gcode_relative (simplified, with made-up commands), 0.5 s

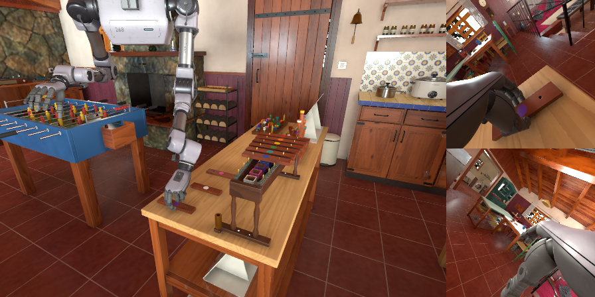R 329 -279 370, 50 -3 -87, 87 9 49, 96, tips 15 -12 123, 26 105 124, 5 106 125, -16 106 122, -40 102 103. L 430 167 15, 0 0 -100, -86 51 0, 29, tips 14 -24 124, 22 -69 125, 5 -69 125, -12 -42 56, -28 -39 52. Base. Camera 1228 326 574, -92 4 -38, 4 100 -1

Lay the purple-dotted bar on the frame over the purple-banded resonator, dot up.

T2 G91 G1 X3.4 Y16.7 Z67.2 A0.0 B0.0 C0.0 S14.2
T2 M100 (ring) -0.1 -1.0 0.2
T2 M100 (little) -0.2 -0.9 -0.8
